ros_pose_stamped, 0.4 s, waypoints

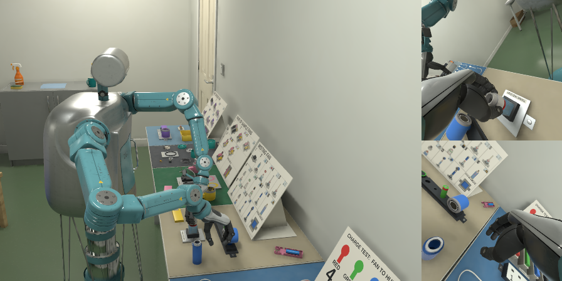R 482 -301 133, 0 0 -100, 97 26 0, 28, tips 16 25 124, 24 68 125, 6 68 125. L 389 -69 83, 0 -1 -100, 25 97 -1, 26, tips 15 -26 124, 24 -67 125, 6 -67 125. Base. Camera 440 -1494 920, 1 94 -34, 100 0 2
right_pose: {position: {x: 0.4822, y: -0.3008, z: 0.1328}, orientation: {x: 0.607, y: 0.794, z: -0.001, w: 0.001}}
right_gripper: {position: 0.0279}
right_thumb: {thumb_x: 0.0155, thumb_y: 0.0254, thumb_z: 0.1240}
right_index: {index_x: 0.0240, index_y: 0.0685, index_z: 0.1253}
right_middle: {middle_x: 0.0063, middle_y: 0.0682, middle_z: 0.1250}
left_pose: {position: {x: 0.3892, y: -0.0692, z: 0.0826}, orientation: {x: 0.127, y: 0.992, z: -0.004, w: 0.001}}
left_gripper: {position: 0.0257}
left_thumb: {thumb_x: 0.0149, thumb_y: -0.0263, thumb_z: 0.1240}
left_index: {index_x: 0.0243, index_y: -0.0670, index_z: 0.1253}
left_middle: {middle_x: 0.0058, middle_y: -0.0670, middle_z: 0.1252}
base: {forward: 0.0000, left: 0.0000, turn_left: 0.000}

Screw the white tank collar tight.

right_pose: {position: {x: 0.4825, y: -0.3008, z: 0.1327}, orientation: {x: 0.607, y: 0.794, z: -0.001, w: 0.001}}
right_gripper: {position: 0.0283}
right_thumb: {thumb_x: 0.0155, thumb_y: 0.0248, thumb_z: 0.1240}
right_index: {index_x: 0.0240, index_y: 0.0688, index_z: 0.1252}
right_middle: {middle_x: 0.0063, middle_y: 0.0681, middle_z: 0.1250}
left_pose: {position: {x: 0.3887, y: -0.0710, z: 0.0829}, orientation: {x: 0.388, y: 0.922, z: -0.005, w: 0.000}}
left_gripper: {position: 0.0104}
left_thumb: {thumb_x: 0.0180, thumb_y: -0.0605, thumb_z: 0.1099}
left_index: {index_x: 0.0209, index_y: -0.0488, index_z: 0.1192}
left_middle: {middle_x: 0.0058, middle_y: -0.0510, middle_z: 0.1182}
